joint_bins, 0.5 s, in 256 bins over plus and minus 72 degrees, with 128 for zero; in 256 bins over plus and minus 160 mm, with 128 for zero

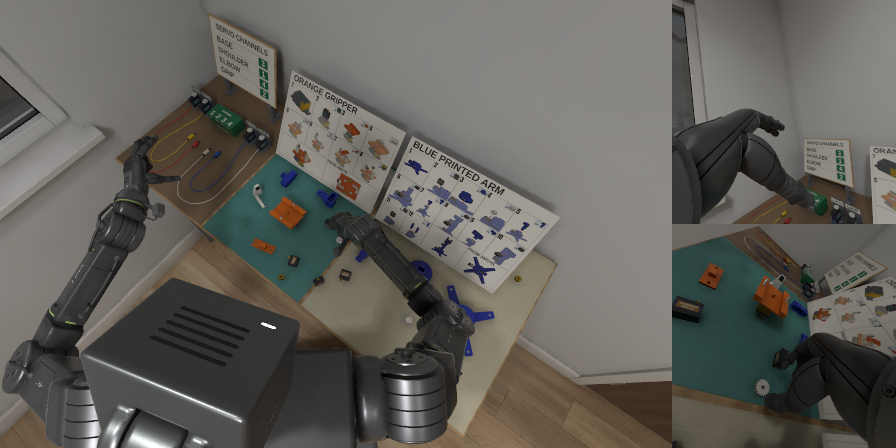R joints 23 29 -42 91 33 -54 6, 521 -122 56, 0 0 -100, 85 52 0, 25, tips 13 14 105, 13 65 105, 6 37 63, -8 34 56, -18 33 50. L joints 16 56 -16 121 2 -36 87, 586 272 388, 75 -38 -54, -66 -36 -66, 81, tips 13 11 103, 20 -89 104, 5 -89 106, -9 -34 55, -18 -33 50. Torso joints 844. Base. Camera 76 -129 1049, 44 1 -90, -4 -100 -4

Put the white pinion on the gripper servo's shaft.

127 126 127 121 127 134 126 79 128 128 128 128 128 128 128 128 128 128 128 128 128 128 128 128 128 128 128 128 128 128 255 128 128 128 128 128 128 128 128 128 128 128 128 128 128 128 128 128 128 128
